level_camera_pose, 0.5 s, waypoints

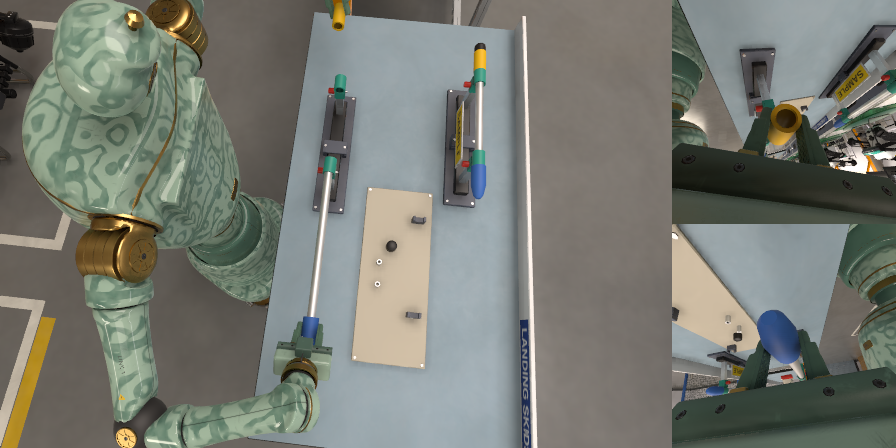R -58 902 15, 7 76 64, -99 0 11, 35. L 10 832 813, 26 74 -62, 90 -41 -11, 30. Base. Camera 1933, 0 96 28, 100 0 0
R485726254507576564401500511035 L503708453526574438590459489030 B500500500

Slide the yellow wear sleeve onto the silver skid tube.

R491725302507576565401500511000 L507725452526573437590459489000
